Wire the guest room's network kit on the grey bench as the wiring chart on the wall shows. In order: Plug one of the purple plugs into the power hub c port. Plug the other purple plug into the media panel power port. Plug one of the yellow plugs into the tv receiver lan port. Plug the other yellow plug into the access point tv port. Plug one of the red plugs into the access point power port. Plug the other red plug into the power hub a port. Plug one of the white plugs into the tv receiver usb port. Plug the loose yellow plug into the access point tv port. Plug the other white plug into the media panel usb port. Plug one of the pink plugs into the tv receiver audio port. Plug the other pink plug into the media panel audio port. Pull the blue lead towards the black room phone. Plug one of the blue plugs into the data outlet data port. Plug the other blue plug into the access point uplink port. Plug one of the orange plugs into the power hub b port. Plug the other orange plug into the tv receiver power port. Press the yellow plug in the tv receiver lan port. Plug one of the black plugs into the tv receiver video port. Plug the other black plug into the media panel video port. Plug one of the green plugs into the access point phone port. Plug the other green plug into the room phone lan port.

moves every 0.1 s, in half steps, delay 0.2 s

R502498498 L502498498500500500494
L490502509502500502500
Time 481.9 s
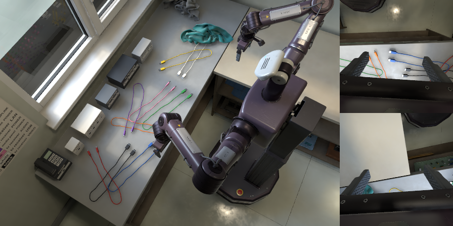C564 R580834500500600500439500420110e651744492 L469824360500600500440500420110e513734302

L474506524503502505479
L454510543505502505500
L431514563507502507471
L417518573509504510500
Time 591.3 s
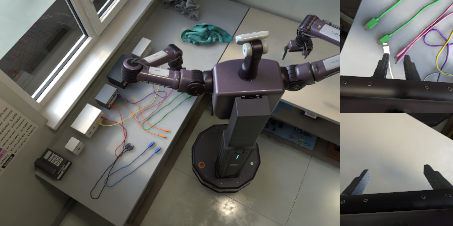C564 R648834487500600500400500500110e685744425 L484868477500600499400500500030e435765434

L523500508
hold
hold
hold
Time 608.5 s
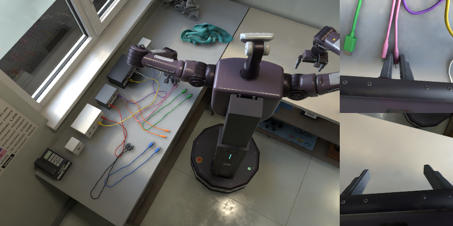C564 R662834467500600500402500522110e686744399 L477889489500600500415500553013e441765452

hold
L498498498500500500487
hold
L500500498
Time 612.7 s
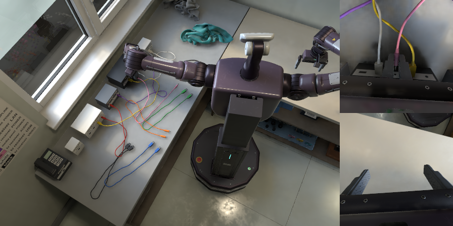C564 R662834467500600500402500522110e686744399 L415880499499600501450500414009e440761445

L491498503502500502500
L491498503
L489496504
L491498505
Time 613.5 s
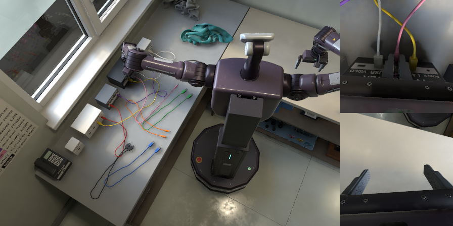C564 R663834467500600500402500522110e686744399 L412880500498600501450500414009e440763447

L482498511
L480498511503500505500
L485498508
L495498503502500502500
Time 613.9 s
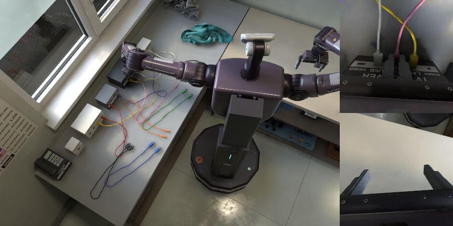C564 R663834467500600500402500522110e686744399 L411880501498600501450500414009e440765447

L500498500
L505498497500500500500
hold
L505498497
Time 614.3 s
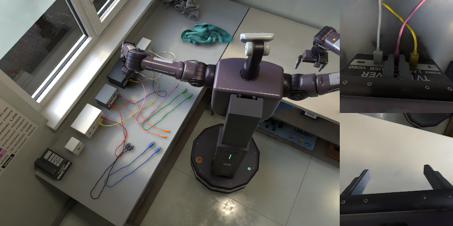C564 R662834467500600500402500522110e686744399 L410880501497600501450500414009e440764447

hold
hold
L505498497500500498510
hold
hold
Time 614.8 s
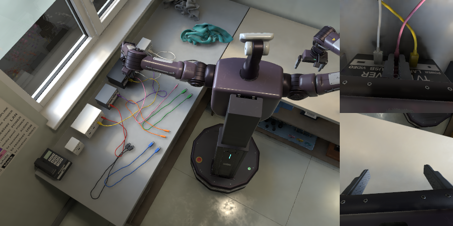C564 R662834467500600500402500522110e685744399 L410880501497600501450500413009e440764447

hold
hold
hold
hold
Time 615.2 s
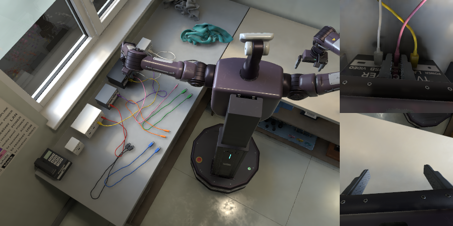C564 R662834467500600500402500522110e686744399 L410880501498600501450500414019e440764447

hold
L505474497
L513450494500506500500
L543450485500528500500
L575464474500552500500
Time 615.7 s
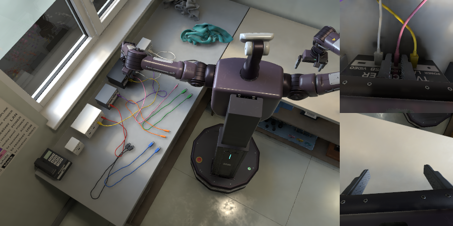C564 R662834467500600500402500522110e686744399 L411880501498600501450500414019e440763446

L592472469498566500500
L599478468498572498503e525446486
L603482468498574498500
L603486468498574500500
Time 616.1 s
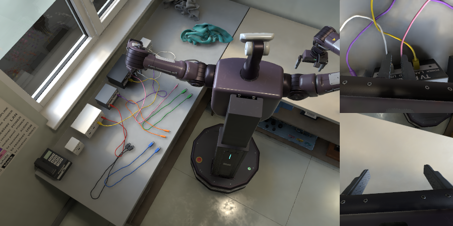C564 R662834467500600500402500522110e686744399 L425869497498600501423500436019e444751441

L601492466498574500500
L601496466498574498500
L601500468500572498500
L599506468500572500500
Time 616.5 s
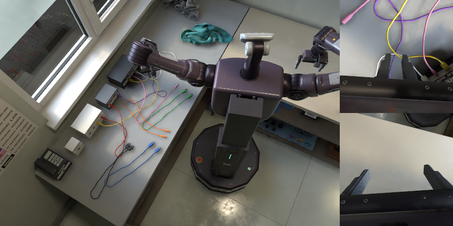C564 R662834467500600500402500522110e685744399 L447867489499600500401499488022e449741438

L594508471500568500500
L584508473500560500500e500504524
L560504480500544500500
L539502484498528500500
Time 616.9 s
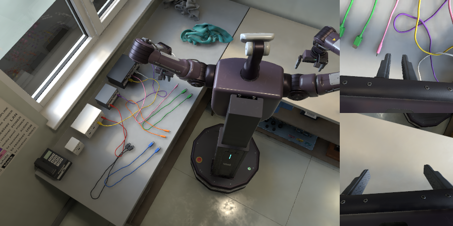C564 R663834467500600500402500522110e685744399 L467868483500600500407499537022e451739440

L520502491500514498500
L505500497500504498500
hold
hold
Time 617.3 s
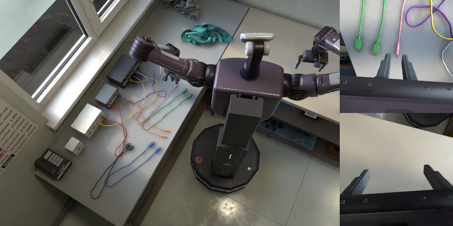C564 R663834467500600500402500522110e685744399 L479869479500600500422500563022e450740443

hold
hold
L502518502
L503540509
L502558512500502500500
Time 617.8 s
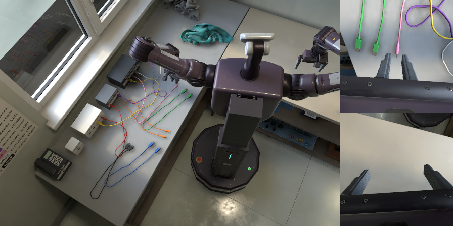C564 R663834467500600500402500522110e686744399 L479869479500600500422500563022e450740443

L502566512
L503558507
L502542500
L501530496
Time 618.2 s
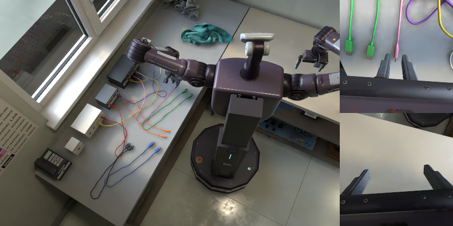C564 R663834467500600500402500522110e686744399 L479881482500600500423500564022e444753450

L501520496
L500510498
hold
hold
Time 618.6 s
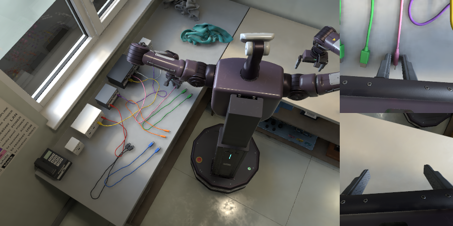C564 R662834467500600500402500522110e686744399 L480888482500600500423500564022e442761452

L500498498500500500478
hold
hold
hold
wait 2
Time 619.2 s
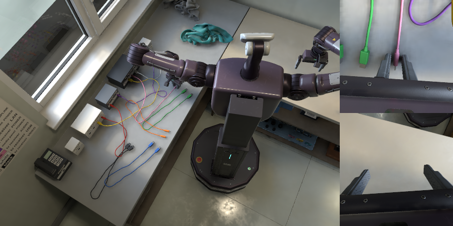C564 R663834467500600500402500522110e686744399 L480889482500600500423500564018e442761452

hold
hold
L498478498
L498456502500498500500
L489438514500486500500
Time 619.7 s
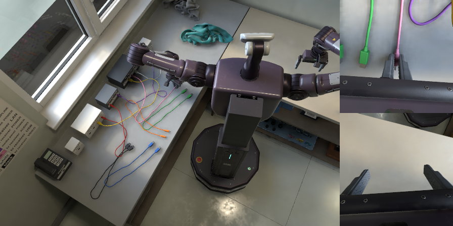C564 R663834467500600500402500522110e686744399 L480889482500600500423500564009e442761452

L479430529500470500500
L468444545500454500500
L460466556500444500500
L455480563500438500500
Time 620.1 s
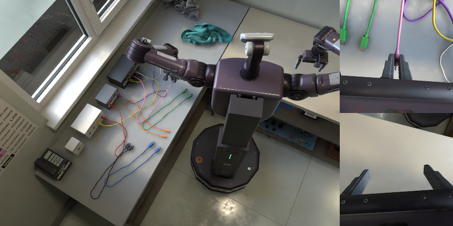C564 R663834467500600500402500522110e685744399 L477876486500600500416500554009e445750448

L452484567500436500500
L453486565500434500500e489530514
L455488565502432500500e489534516
L455492565502434500500
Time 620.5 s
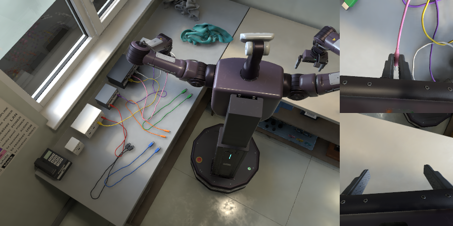C564 R662834467500600500402500522110e685744399 L468871500500600500401500511009e444753448

L452498567502434502500
L455502563502438502500
L458504560502442502500
L464504547502452500500
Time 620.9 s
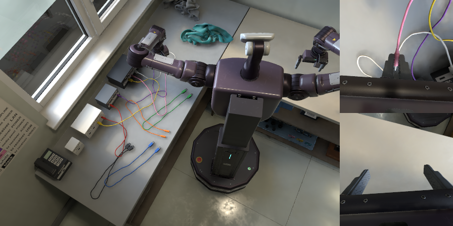C564 R663834467500600500402500522110e686744399 L456869517500600501411500454009e441763452

L476506524500468500500e499606504
L485504516500480502500e505568509
L489502516500482502500e507530517
L487500520502480502500e507518517
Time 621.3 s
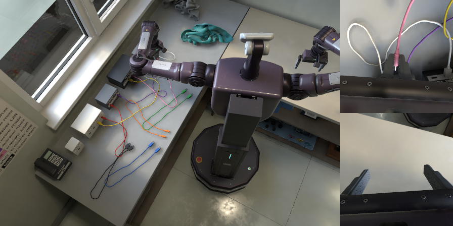C564 R662834467500600500402500522110e686744399 L449871527500600501430501428009e440785455

L487504520502480500500e507512519
L480512523500480500500e512516528
L466526531502480500500
L465538529502484500500
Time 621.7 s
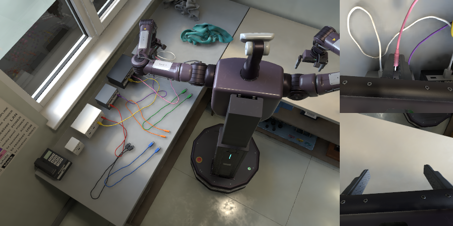C564 R662834467500600500402500522110e685744399 L446872532499600501442500419009e441790459

L470534519500492502500
L480522509
L494508501
hold
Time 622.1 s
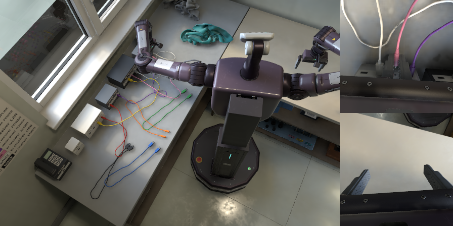C564 R662834467500600500402500522110e686744399 L439880537499600500450500413009e445796465

hold
hold
L498498500
L494498501
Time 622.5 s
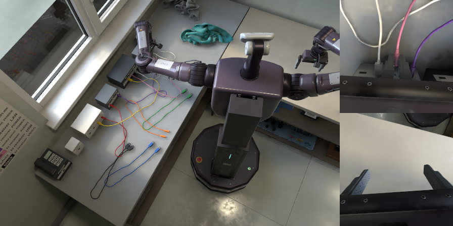C564 R662834467500600500402500522110e686744399 L439880537498600501450500414009e445797466

L492498501
L492498501
L491498503
L491498503
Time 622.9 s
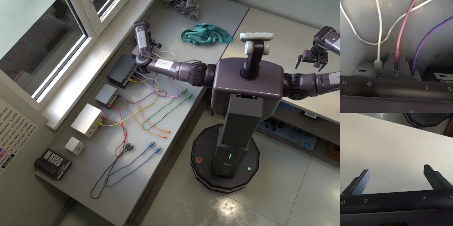C564 R662834467500600500402500522110e686744399 L437880538498600501450500414009e446797466

L491498503502500502500
L491498503
L489498502
L489498504
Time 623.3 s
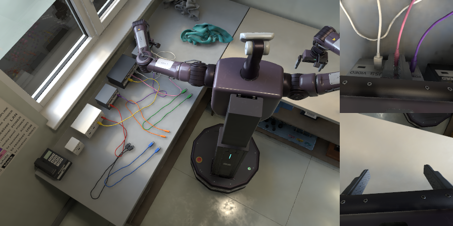C564 R662834467500600500402500522110e686744399 L435880539498600501450500414009e446798467

L487498506502500502500
L487498506504500503500
L483498507503498505500
L480498509503498505500
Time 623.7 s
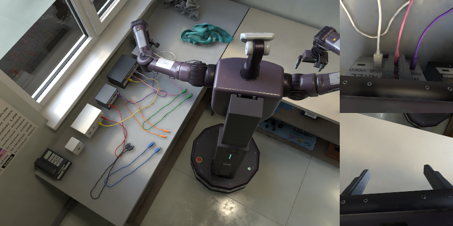C564 R663834467500600500402500522110e686744399 L434880540498600501449500414009e447798469

hold
L491498503
L496498499502500502500
L501498496
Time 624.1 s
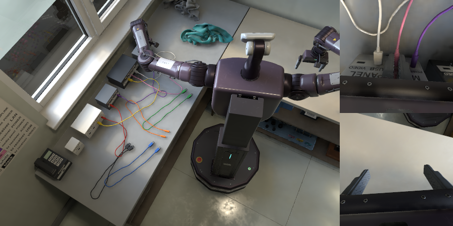C564 R663834467500600500402500522110e686744399 L433880541497600501450500414009e448798470

L505496495500500500500
hold
hold
hold
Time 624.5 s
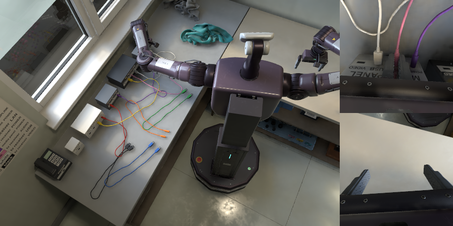C564 R662834467500600500402500522110e686744399 L433880541497600502450500414009e447798469

L505496495500500500510
hold
hold
hold
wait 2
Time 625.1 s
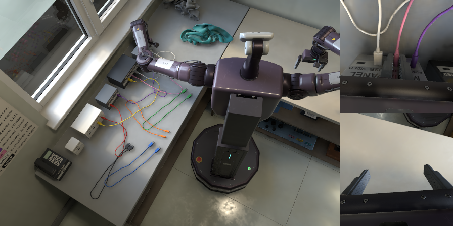C564 R662834467500600500402500522110e686744399 L433880541497600501450500414019e447798469

L500500498
hold
hold
hold
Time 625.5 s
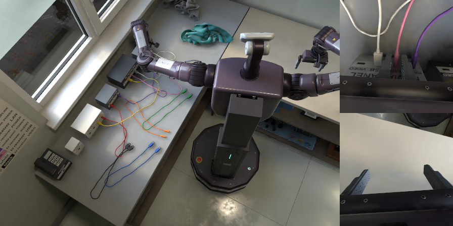C564 R662834467500600500402500522110e686744399 L433880540497600501450500414019e447798469

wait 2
L502478498
L503458492e491470494
L506450463500506498500e474448463
L510452429498512498500
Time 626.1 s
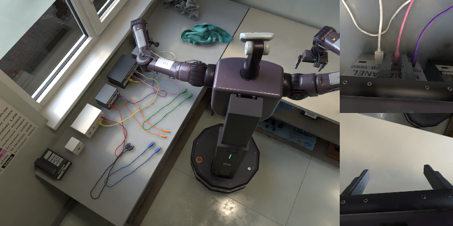C564 R662834467500600500402500522110e686744399 L434877541497600502450500414019e447797468

L511460407498516498500
L513466397498518498500
L516472393498520498500
L516478393498520498500
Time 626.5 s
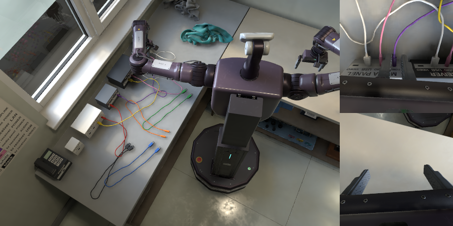C564 R662834467500600500402500522110e686744399 L435869528498600501443500418019e440784455

L515482395498518498500
L514486403500518498500
L510490427500514498500
L506494450500508498500
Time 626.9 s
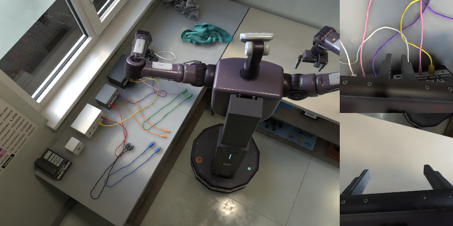C564 R662834467500600500402500522110e685744399 L437864504499600500432500427019e439764437

L502498476500504500500
hold
hold
hold
